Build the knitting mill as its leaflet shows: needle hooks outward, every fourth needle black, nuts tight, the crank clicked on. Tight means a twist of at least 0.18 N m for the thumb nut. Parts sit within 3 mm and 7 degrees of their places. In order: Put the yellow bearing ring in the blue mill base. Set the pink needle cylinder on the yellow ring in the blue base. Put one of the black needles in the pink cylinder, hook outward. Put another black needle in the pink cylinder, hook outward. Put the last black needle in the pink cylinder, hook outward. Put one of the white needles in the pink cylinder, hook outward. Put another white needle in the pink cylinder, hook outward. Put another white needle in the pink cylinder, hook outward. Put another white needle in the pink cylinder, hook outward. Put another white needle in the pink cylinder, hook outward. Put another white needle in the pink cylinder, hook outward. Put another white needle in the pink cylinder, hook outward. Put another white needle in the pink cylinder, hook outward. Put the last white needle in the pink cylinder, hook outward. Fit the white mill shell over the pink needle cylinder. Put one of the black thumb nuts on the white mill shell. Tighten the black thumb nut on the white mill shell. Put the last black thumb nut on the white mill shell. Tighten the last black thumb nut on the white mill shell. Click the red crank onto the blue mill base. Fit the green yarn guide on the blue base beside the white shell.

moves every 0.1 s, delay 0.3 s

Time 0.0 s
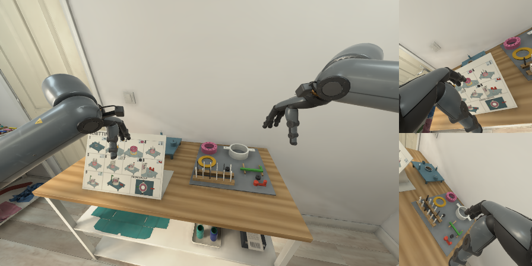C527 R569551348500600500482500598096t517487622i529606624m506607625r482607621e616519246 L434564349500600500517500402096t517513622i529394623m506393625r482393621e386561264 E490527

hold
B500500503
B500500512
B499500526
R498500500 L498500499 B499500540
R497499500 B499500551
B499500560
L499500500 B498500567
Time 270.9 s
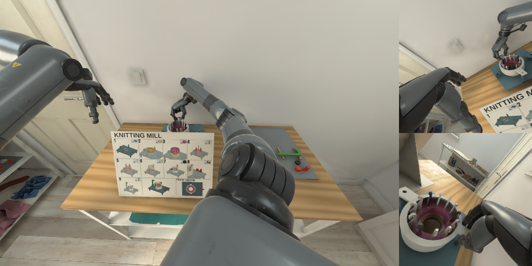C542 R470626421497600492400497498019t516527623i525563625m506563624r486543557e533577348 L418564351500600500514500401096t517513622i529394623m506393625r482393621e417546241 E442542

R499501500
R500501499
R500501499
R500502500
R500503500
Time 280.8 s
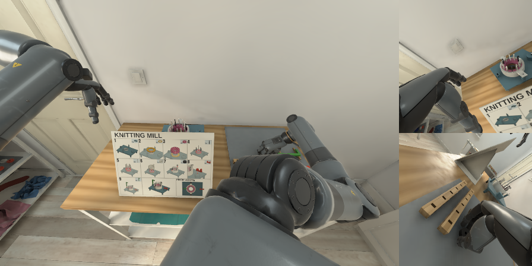C542 R596650368499599514400500495023t517525623i525565626m506566625r487540567e595589284 L418564351500600500514500401096t517513622i529394623m506393625r482393621e418546241 E442542

Ri499492499
Ri499490498
Rt500505499i500494498m500498499
Rt501511498i499493497m500496499r500500497
Rt501515497i499493497m500494498
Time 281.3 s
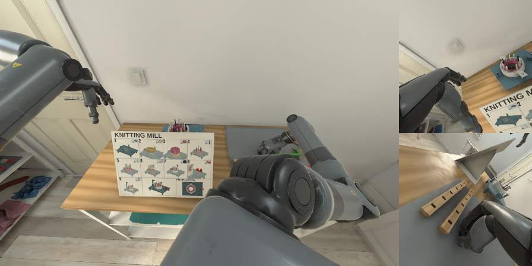C542 R596650368499599514400500495021t517525624i524558626m506566625r487540567e595589284 L418564351500600500514500401096t517513622i529394623m506393625r482393621e418546241 E442542

Ri499492497r500500497
Ri499490496m500495498r500500497
Rt502512497r500500497
Rr500500497
Ri499490497r500500497
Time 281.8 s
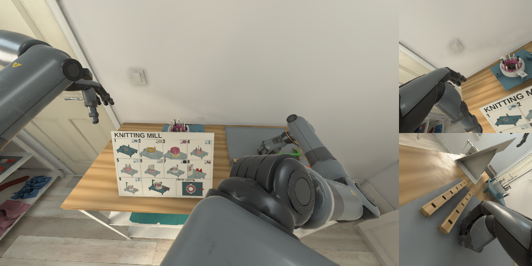C542 R597650368499599514400500495016t516528623i524558625m506564624r487540562e595589284 L418564351500600500514500401096t517513622i529394623m506393625r482393621e418546241 E442542

hold
R502499500r500501497
R501495500
R498485500t502511497i499491497m500496499
R491476500500499500500t502509498i499493497m500497499r500501499
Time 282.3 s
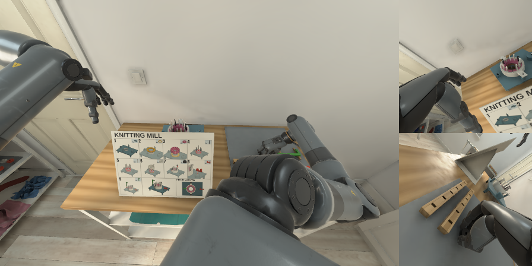C542 R597650368500599514400500495016t517528623i524558625m506563624r487541559e595589284 L418564351500600500514500401096t517513622i529394623m506393625r482393621e417546241 E442542

R471477502500497500500
R451482504500495500500i499493498r500501499e495509497
R441486505500494500500t501509498e492515501
R438487505500493500500
R438487505500493500500
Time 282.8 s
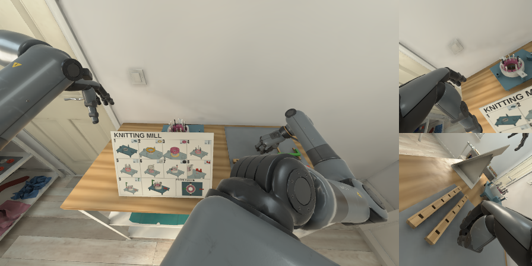C542 R585640369499599514400501491017t517527623i524558625m506563624r487542556e595589282 L418564351500600500514500401096t517513622i529394623m506393625r482393621e417546241 E442542

R438487505500493501500t501511498i499492497
R438488505500494501500t501512497i499491497m500496499
R438488505500494501500t502511497i499492497
R438487505500493500500t502510498i499493498m500497499
R438487505500493500500
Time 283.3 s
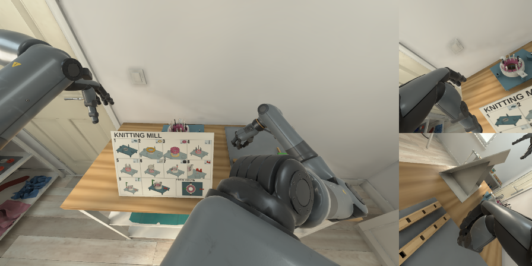C542 R551633371498599514402501479017t516527623i524557625m506563624r486542556e591593288 L418564351500600500514500401096t517513622i529394623m506393625r482393621e417546241 E442542

R438487504500494501500
R439488504500494501500t502511497
R439488505500494501500t502512497i499492497m500496499
R438487505500494500500t502514496i499491496m500495498
R438487505500493500500
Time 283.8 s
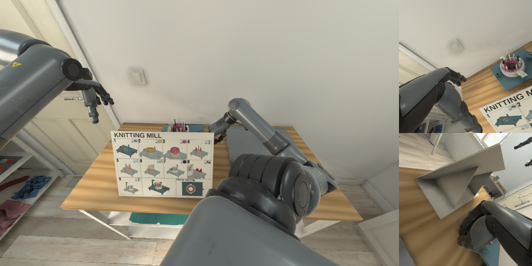C542 R518626374496599513406501467017t517527624i524558626m506563624r486542556e585594305 L418564351500600500514500401096t517513622i529394623m506393625r482393621e417546241 E442542

R439487505500493501500i499491497
R440487505500494501500
R444490504501495501500
R460500503501496501500
R478510502
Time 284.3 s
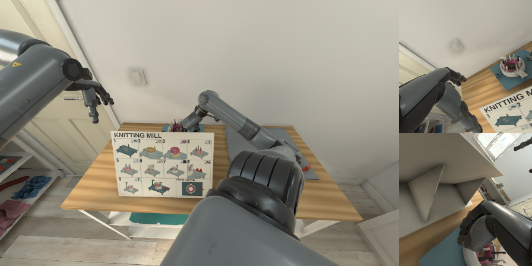C542 R481619377495599512411501455016t517528623i524558625m506563624r486542556e570591326 L418564351500600500514500401096t517513622i529394623m506393625r482393621e417546241 E442542

R492510501500499501500
Rt501511497i499492497m500496498
Rt501509498i499493498m500497499
hold
hold
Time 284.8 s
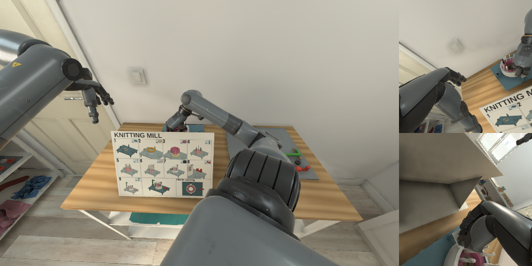C542 R472622377494599512412501452016t517527623i524558625m506563624r486542556e562591332 L418564351500600500514500401096t517513622i529394623m506393625r482393621e417546241 E442542

hold
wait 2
R500500499
R499501499
R497503499
R496503499
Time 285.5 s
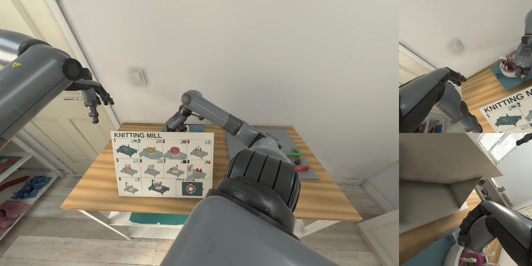C542 R472622377494599512412501452017t517527623i524558626m506563624r486542556e562591332 L418564351500600500514500401096t517513622i529394623m506393625r482393621e417546241 E442542

R497503499
R499503499
hold
R500502500
R500503500
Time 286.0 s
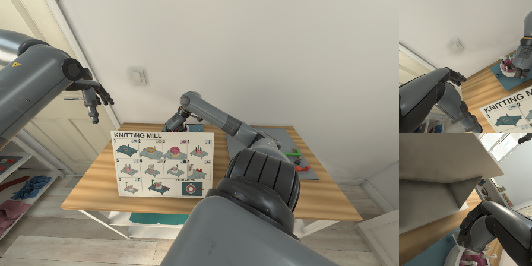C542 R471623377494599512412501452017t517527623i524558626m506563624r486542556e562592332 L418564351500600500514500401096t517513622i529394623m506393625r482393621e417546241 E442542

R500500500t501511498
Rm500496498
Rt502512497
hold
hold
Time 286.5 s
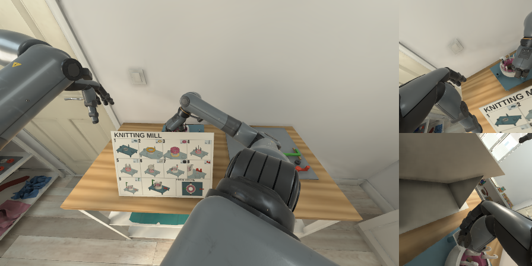C542 R471623377494599512412501452016t517527624i524558626m506563624r486542556e561592332 L418564351500600500514500401096t517513622i529394623m506393625r482393621e417546241 E442542

hold
R500498500t501509498m500497499
R500496500
hold
hold
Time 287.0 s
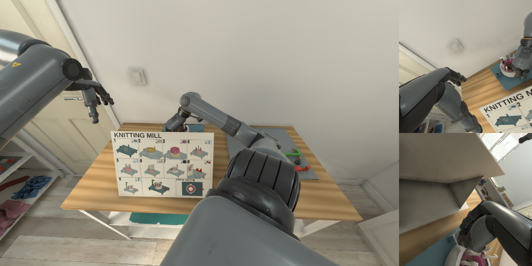C542 R471623377494599512412501452016t517527623i524558626m506563624r486542556e561592332 L418564351500600500514500401096t517513622i529394623m506393625r482393621e417546241 E442542

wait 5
R501500499499500500500
R501500500497500500500
R501500500497500500500
R501501500498500500500
hold
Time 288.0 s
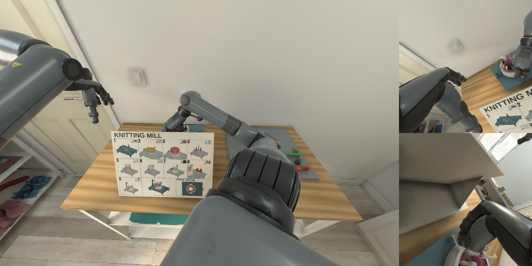C542 R471623377494599511412500452017t517527623i524558626m506563624r486542556e561592332 L418564351500600500514500401096t517513622i529394623m506393625r482393621e417546241 E442542

R500502499
hold
R500502500
R500503500
R500505500
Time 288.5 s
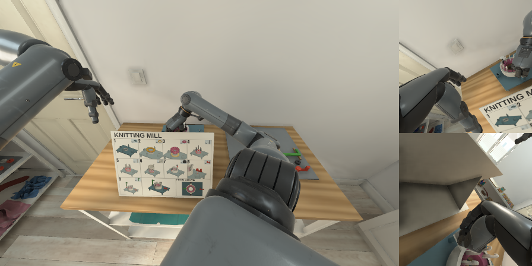C542 R471623377494599508412499452017t517527623i524558626m506563624r486542556e561592332 L418564351500600500514500401096t517513622i529394623m506393625r482393621e417546241 E442542

R500500500t501511497m500496499
hold
hold
hold
hold
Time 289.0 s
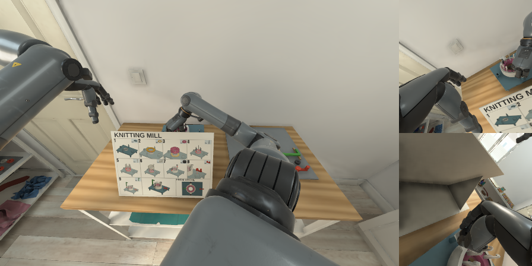C542 R471623377494599509412499452016t517527623i524558626m506563624r486542556e561592332 L418564351500600500514500401096t517513622i529394623m506393625r482393621e417546241 E442542

hold
R500499500t501509498
R500498500
R500498501498500499500
R500498503495499498500
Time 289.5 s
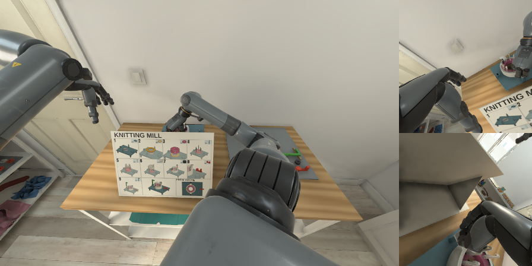C542 R471623377494599508412499452016t517527623i524558626m506563624r486542556e561592332 L418564351500600500514500401096t517513622i529394623m506393625r482393621e417546241 E442542

R500498503495499498500
hold
hold
R500501499
hold
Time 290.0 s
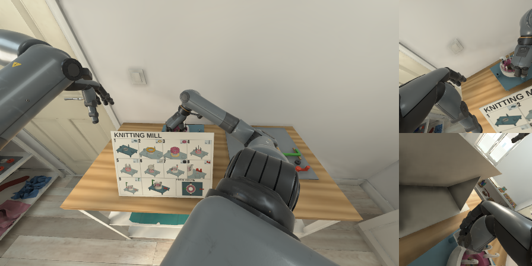C542 R472623377496600503412498452017t517527623i524558626m506563624r486542556e559591334 L418564351500600500514500401096t517513622i529394623m506393625r482393621e417546241 E442542

R500501500
R500501500
R500502500
R500502500
R500502500
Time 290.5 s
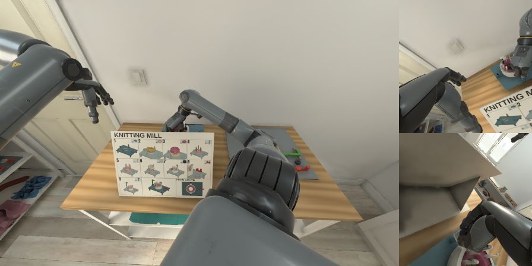C542 R472623377496600503412498452017t517527623i524558626m506563624r486542556e559591334 L418564351500600500514500401096t517513622i529394623m506393625r482393621e417546241 E442542

R500502500
R500503500
R500504500
R501504500
R501503500
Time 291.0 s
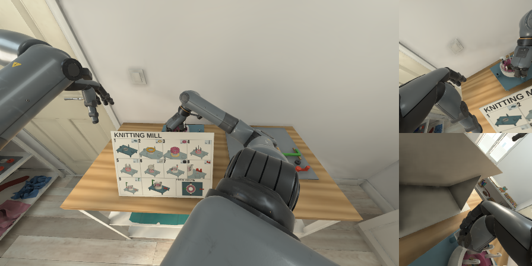C542 R472624377496600503412498452017t517527623i524558626m506563624r486542556e558591334 L418564351500600500514500401096t517513622i529394623m506393625r482393621e417546241 E442542

R500500500t502510498
Rt502511497m500495498
hold
hold
hold
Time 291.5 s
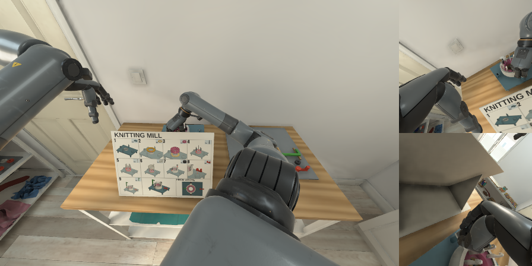C542 R471625377496600503412498452017t517527623i524558626m506563624r486542556e558592334 L418564351500600500514500401096t517513622i529394623m506393625r482393621e417546241 E442542

hold
Rt501510498m500496498
Rt501509498e504493502
Re509483505
Rm500496499e511477507
Re509477507
Rt502511497
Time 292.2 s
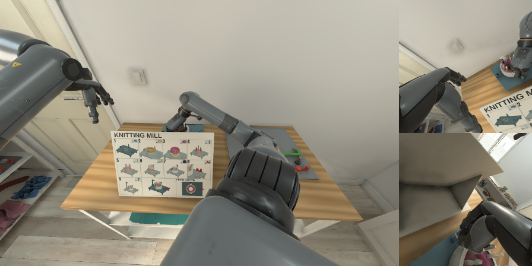C542 R471625377496600503412498452017t517527623i524558626m506563623r486542556e560588335 L418564351500600500514500401096t517513622i529394623m506393625r482393621e417546241 E442542

Rt502513497i499492497m500495498
Rt502512497
Rt501509498i500494497m500496498
Ri500494498
Rt501508499m500497499
Rt500503500i500498500m500499500
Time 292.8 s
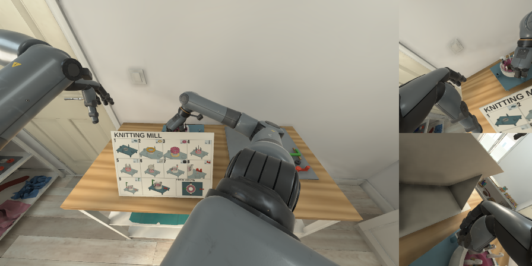C542 R472625377496600503412498452018t517527624i525559626m506564624r486542556e562582337 L418564351500600500514500401096t517513622i529394623m506393625r482393621e417546241 E442542

Rt500499500i500499500m500500501
Ri500501500m500501500
Rt500498500i500502500m500502500
Rt500498500
Rt500496500i500505500m500505500r500500501
Rt500491500i501514499m500510500r500499505
Rt500491500i501515499m500510500
Rt500495500m500506500r500499505
Rt500499500r500499505
Rt500501500r500499505
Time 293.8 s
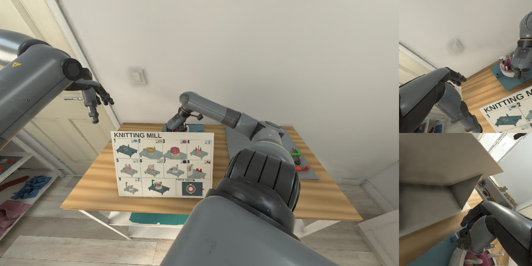C542 R472625377496600503412498452038t517518624i526571625m506574624r487541560e562582337 L418564351500600500514500401096t517513622i529394623m506393625r482393621e417546241 E442542

hold
Rr500500502
hold
R502500500504501502500
R503502501509501503500
R500502505508501502500
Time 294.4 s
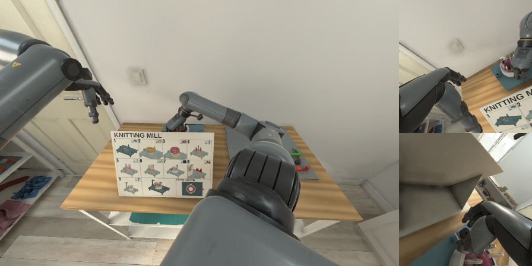C542 R472625377496600503412498452042t517517624i526576625m506576624r487540566e562582337 L418564351500600500514500401096t517513622i529394623m506393625r482393621e417546241 E442542

R494500508
R490500503
R490501494e498498502
R496500487e505498498
R504499484e510499494
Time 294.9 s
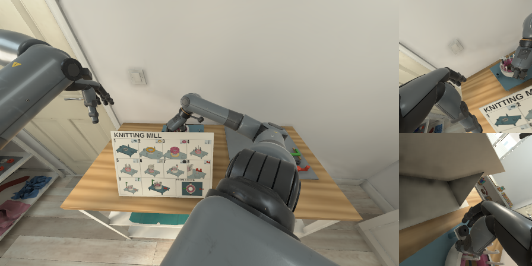C542 R470626380493599512412500453042t517517624i526576625m506576624r487540566e563583336 L418564351500600500514500401096t517513622i529394623m506393625r482393621e417546241 E442542

R502499484e509500494
R496499485t501503500
R497500486
R504500489
R512500501t501500500
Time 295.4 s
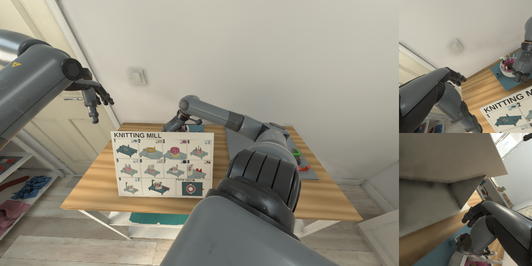C542 R469626373493599512412500453043t516516624i526576625m506576624r487540566e566582334 L418564351500600500514500401096t517513622i529394623m506393625r482393621e417546241 E442542

R516500515t500499500
R506500525
R491500527
R486500515500500500500
R489500498
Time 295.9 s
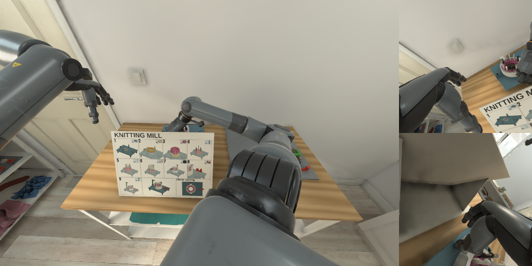C542 R473626376493599512412500453042t517517624i526576625m506576624r487540566e567582334 L418564351500600500514500401096t517513622i529394623m506393625r482393621e417546241 E442542

R497500487
R504499484
R502499484t501503500
R496500485
R497500486
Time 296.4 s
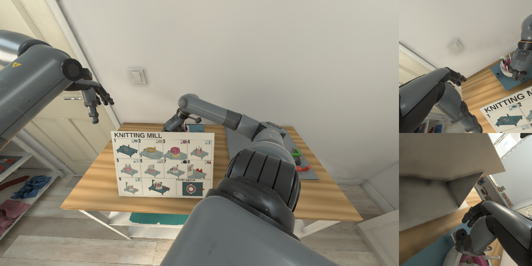C542 R469626376493599512412500453044t516515624i526576625m506576624r487540566e565583335 L418564351500600500514500401096t517513622i529394623m506393625r482393621e417546241 E442542

R503500488
R512500501
R516500516
R506500525
R491500527
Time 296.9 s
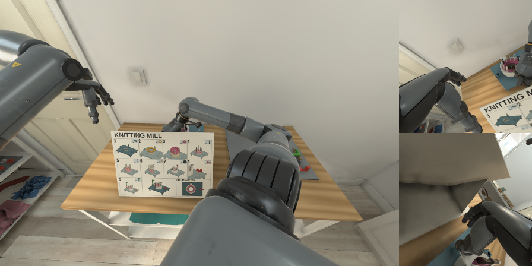C542 R470626369493599512412500453042t517518624i526576625m506576624r487540566e569583332 L418564351500600500514500401096t517513622i529394623m506393625r482393621e418546241 E442542

R486500515
R489500498
R497499487
R504499484e510497495
R502499483
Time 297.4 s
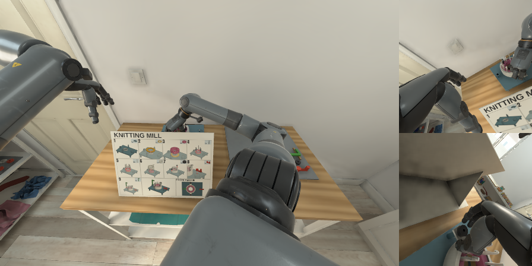C542 R469626379493599512412500453042t517518624i526576625m506576624r487540566e564583335 L418565351500600500514500401096t517513622i529394623m506393625r482393621e418546241 E442542

R496499485
R497500486
R503501488
R512500501
R516499516
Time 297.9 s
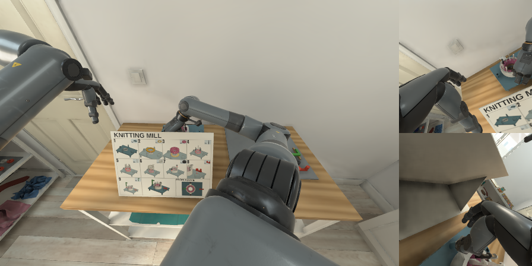C542 R468626372493599512412500453042t517517624i526576625m506576624r487540566e567582334 L418564351500600500514500401096t517513622i529394623m506393625r482393621e417546241 E442542

R506500525
R491501527
R486500515
R489499498
R497499487
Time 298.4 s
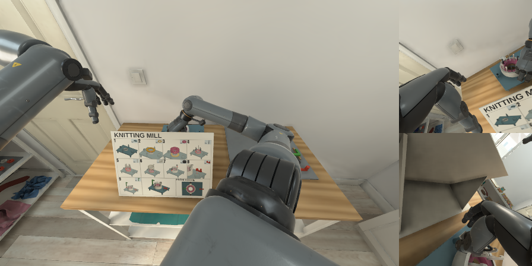C542 R472626377493599512412499453042t517518624i526576625m506576624r487540566e565582335 L418564351500600500514500401096t517513622i529394623m506393625r482393621e417546241 E442542

R504499484
R502500483
R496500484
R497500486
R504500489
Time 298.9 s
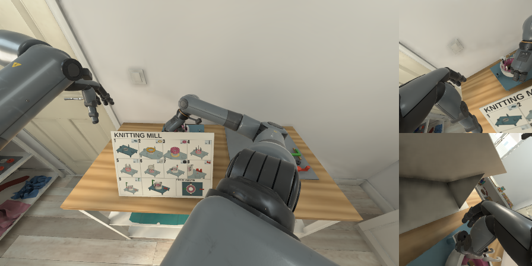C542 R469626375493599512412500453043t516516624i526576625m506576624r487540566e566582334 L418564351500600500514500401096t517513622i529394623m506393625r482393621e417546241 E442542

R512500501
R515500515
R506500525
R492500527
R486500515
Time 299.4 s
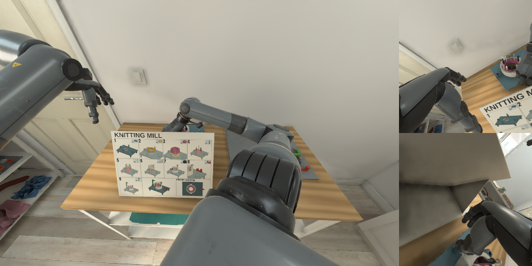C542 R473626373493599512412500453042t517518624i526576625m506576624r487540566e569583332 L418564351500600500514500401096t517513622i529394623m506393625r482393621e417546241 E442542

R488500498e495497505
R497499487
R504498484
R502499483
R496500484
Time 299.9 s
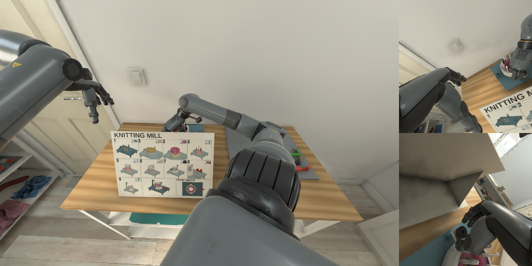C542 R469626377494599512412500453044t516516624i526576625m506576624r487540566e565581336 L418564351500600500514500401096t517513622i529394623m506393625r482393621e418546241 E442542

R497500486
R504500488
R512500501
R516500516
R506500525
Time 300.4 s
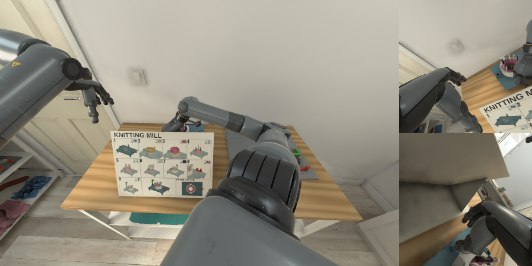C542 R469626370493599512412500453042t517517624i526576625m506576624r487540566e569582333 L418564351500600500514500401096t517513622i529394623m506393625r482393621e418546241 E442542

R492500527
R489500519
R494499507
hold
R501499499
